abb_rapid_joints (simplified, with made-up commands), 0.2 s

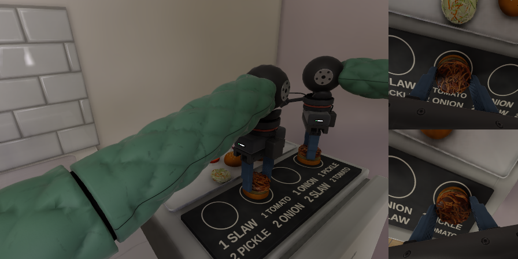R joints 20 44 -38 108 47 -95 -6, 650 -312 49, 0 0 -100, 71 -71 0, 56. L joints 37 17 -67 101 41 -100 79, 608 -90 49, 0 0 -100, 18 -98 0, 56. Torso joints 914. Base. Camera 304 190 337, 85 -37 -37, -41 -91 -5
T_ROB_R: MoveAbsJ [20.2,44.1,-37.6,107.7,46.6,-94.7,-6.0], v10, fine, tool0;
T_ROB_R: g_MoveTo 55.8;
T_ROB_L: MoveAbsJ [37.4,17.1,-67.2,101.4,40.7,-99.6,79.4], v10, fine, tool0;
T_ROB_L: g_MoveTo 56.4;
Set_torso [914.3];
Set_base [0.0,0.0,0.0];

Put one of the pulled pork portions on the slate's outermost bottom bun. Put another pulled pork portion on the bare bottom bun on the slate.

T_ROB_R: MoveAbsJ [19.9,44.2,-37.6,107.5,46.5,-94.4,-6.1], v30, fine, tool0;
T_ROB_R: g_MoveTo 54.5;
T_ROB_L: MoveAbsJ [37.3,17.0,-67.2,101.1,40.6,-99.2,79.2], v30, fine, tool0;
T_ROB_L: g_MoveTo 55.8;
Set_base [-0.1,-0.1,0.0];
